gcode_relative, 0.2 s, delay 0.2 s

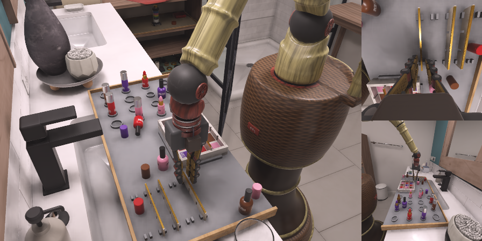R 600 154 56, 0 0 -100, 99 -15 0, 20. Base. Camera 874 585 648, -40 -67 -63, -86 52 0

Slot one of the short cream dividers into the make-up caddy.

G91 G1 X0.0 Y0.0 Z0.0 A0.0 B0.0 C0.0 S0.0
